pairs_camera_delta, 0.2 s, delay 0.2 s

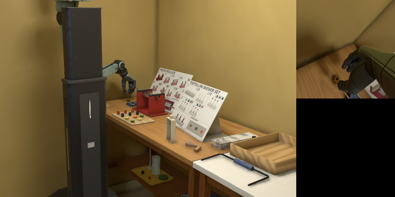R -158 -51 2840, 0 97 23, 60 -18 78, 39, tips 20 27 149, 31 85 150, 8 85 150, -13 48 80. Base. Camera 1523, 1 -97 -23

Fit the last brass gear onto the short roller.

position x=+0 y=+4 z=+1 rotation rx=+0.0 ry=+4.8 rz=+1.1 thumb thumb_x=+0 thumb_y=+1 thumb_z=+0 index index_x=+0 index_y=+1 index_z=+0 ring ring_x=+0 ring_y=+0 ring_z=+0 | base forward=+0 left=+0 turn_left=+0.0
